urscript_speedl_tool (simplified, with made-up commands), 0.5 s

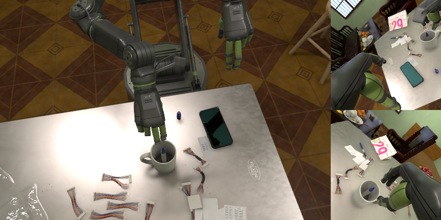R -49 750 377, 2 99 -12, 19 -12 -98, 32, tips 15 23 125, 23 71 126, 6 71 125, -10 40 66, -21 39 60. L 149 642 575, 0 100 0, -16 0 99, 96, tips 15 12 123, 23 -106 124, 6 -106 125, -10 -40 66, -21 -39 60. Camera 1689, -3 86 51, 100 4 0

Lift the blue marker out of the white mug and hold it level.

right: speedl(in_tool([0.021, 0.037, 0.078, -0.02, 0.00, 0.00]), a=5)
right: rq_move(164)
right: set_thumb([0.000, 0.000, 0.000])
right: set_index([0.000, 0.000, 0.000])
right: set_middle([0.000, 0.000, 0.000])
right: set_ring([0.000, 0.000, 0.000])
right: set_little([0.000, 0.000, 0.000])
left: speedl(in_tool([-0.001, 0.000, 0.000, 0.00, 0.00, 0.00]), a=5)
left: rq_move(0)
left: set_thumb([0.000, 0.000, 0.000])
left: set_index([0.000, 0.000, 0.000])
left: set_middle([0.000, 0.000, 0.000])
left: set_ring([0.000, 0.000, 0.000])
left: set_little([0.000, 0.000, 0.000])
